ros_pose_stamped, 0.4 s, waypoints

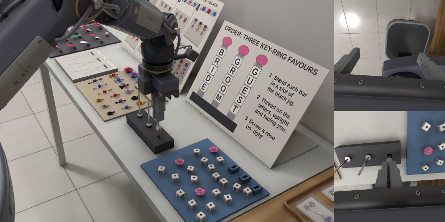R 533 38 94, 0 0 -100, 11 -99 0, 3. L 262 217 230, 0 0 -100, 0 -100 0, 110. Base. Camera 230 -654 615, 35 75 -56, 91 -42 0
right_pose: {position: {x: 0.5334, y: 0.0385, z: 0.0942}, orientation: {x: -0.998, y: -0.056, z: 0.000, w: 0.000}}
right_gripper: {position: 0.0031}
left_pose: {position: {x: 0.2615, y: 0.2171, z: 0.2300}, orientation: {x: 1.000, y: 0.000, z: -0.001, w: 0.000}}
left_gripper: {position: 0.1100}
base: {forward: 0.0000, left: 0.0000, turn_left: 0.000}

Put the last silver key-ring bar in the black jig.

right_pose: {position: {x: 0.5352, y: 0.0376, z: 0.0842}, orientation: {x: -0.998, y: -0.061, z: 0.001, w: -0.002}}
right_gripper: {position: 0.0001}
left_pose: {position: {x: 0.2618, y: 0.2168, z: 0.2297}, orientation: {x: 1.000, y: 0.000, z: -0.001, w: 0.000}}
